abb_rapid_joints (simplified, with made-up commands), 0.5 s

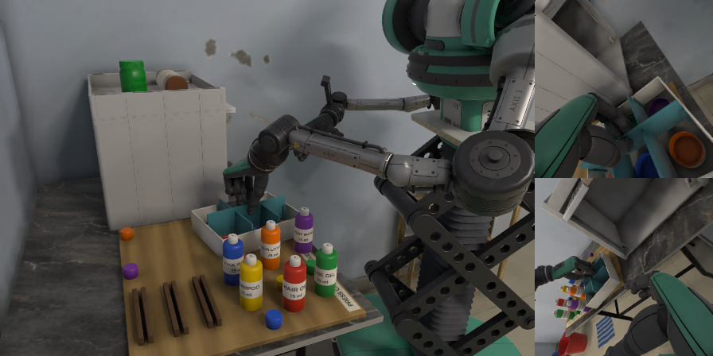R joints -34 17 19 127 90 -61 22, 305 -161 834, -4 98 -20, 93 -3 -37, 96, tips 15 -12 123, 21 106 124, 4 106 125, -13 107 122, -28 104 102. L joints 36 38 -43 99 60 -57 -27, 502 90 767, 7 -3 -100, -48 88 -6, 0, tips 15 -40 123, 24 -52 125, 6 -53 125, -10 -43 56, -22 -42 51. Torso joints 235. Base. Camera 528 879 1146, -8 -93 -37, -100 8 1
T_ROB_R: MoveAbsJ [-34.3,17.4,18.9,127.3,90.5,-61.4,22.5], v10, fine, tool0;
T_ROB_R: g_MoveTo 96.0;
T_ROB_R: Set_thumb [15.0,-12.0,123.1];
T_ROB_R: Set_index [21.1,105.7,124.2];
T_ROB_R: Set_middle [4.0,106.3,125.3];
T_ROB_R: Set_ring [-12.5,106.7,121.6];
T_ROB_R: Set_little [-28.1,104.4,102.2];
T_ROB_L: MoveAbsJ [35.9,37.9,-43.1,99.1,60.3,-56.7,-26.8], v10, fine, tool0;
T_ROB_L: g_MoveTo 0.0;
T_ROB_L: Set_thumb [14.7,-40.2,123.0];
T_ROB_L: Set_index [23.9,-52.5,124.7];
T_ROB_L: Set_middle [5.7,-52.8,124.9];
T_ROB_L: Set_ring [-9.9,-42.9,56.2];
T_ROB_L: Set_little [-21.7,-41.8,50.7];
Set_torso [235.3];
Set_base [0.0,0.0,0.0];

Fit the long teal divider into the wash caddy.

T_ROB_R: MoveAbsJ [-34.2,17.5,18.9,127.3,90.4,-61.3,22.6], v10, fine, tool0;
T_ROB_R: Set_thumb [14.9,-12.0,123.1];
T_ROB_L: MoveAbsJ [35.2,37.4,-43.4,97.4,60.6,-55.4,-28.2], v30, fine, tool0;
T_ROB_L: Set_thumb [18.7,-71.3,106.5];
T_ROB_L: Set_index [18.8,-32.8,114.7];
T_ROB_L: Set_middle [4.7,-35.8,114.9];
T_ROB_L: Set_ring [-10.0,-42.8,56.0];
T_ROB_L: Set_little [-21.2,-41.4,51.5];
Set_base [0.1,-0.1,0.0];
